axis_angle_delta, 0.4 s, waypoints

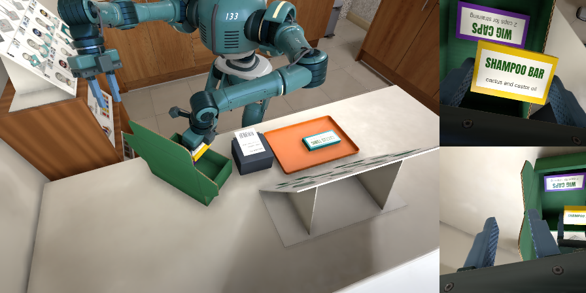R 636 -27 315, 27 25 -93, -96 3 -28, 36. L 534 164 118, -3 -24 -97, -100 8 1, 83. Base. Camera 895 500 717, -52 -36 -78, -52 85 -4

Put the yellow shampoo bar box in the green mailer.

right position: 0.0 0.0 0.0
left position: 3.0 -5.0 -6.4; rotation: -0.01 -0.24 0.97 2.0; gripper: 8.0
